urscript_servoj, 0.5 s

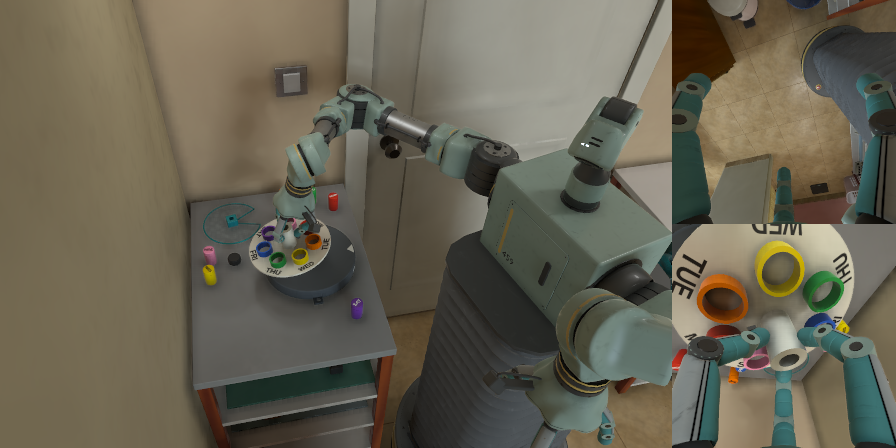R joints 94 66 -85 115 121 -120 110, 466 -389 1015, 18 -17 -97, 91 -36 23, 31, tips 0 -24 146, 21 11 145, -20 11 145. L joints -14 130 41 115 -82 110 -80, 337 301 1220, 0 0 -100, 0 -100 0, 142, tips 0 82 147, 71 -41 147, -71 -41 147. Torso joints 373. Base. Camera 725 472 1930, -29 -64 -71, -91 41 0
servoj([1.6366, 1.1487, -1.4874, 2.0006, 2.1145, -2.0925, 1.9252]) # right
rq_move(199) # right
set_thumb([0.000, -0.024, 0.146]) # right
set_index([0.021, 0.011, 0.145]) # right
set_middle([-0.020, 0.011, 0.145]) # right
servoj([-0.2458, 2.2660, 0.7231, 2.0143, -1.4278, 1.9272, -1.4003]) # left
rq_move(0) # left
set_thumb([0.000, 0.082, 0.147]) # left
set_index([0.071, -0.041, 0.147]) # left
set_middle([-0.071, -0.041, 0.147]) # left
set_torso([0.373])
set_base([0.000, 0.000, 0.0000])

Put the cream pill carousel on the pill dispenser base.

servoj([1.7911, 1.2323, -1.6505, 2.1788, 2.1827, -2.2496, 2.4989]) # right
rq_move(225) # right
set_thumb([0.000, -0.011, 0.140]) # right
set_index([0.002, 0.003, 0.136]) # right
set_middle([-0.003, 0.003, 0.137]) # right
set_base([0.000, 0.000, 0.0001])
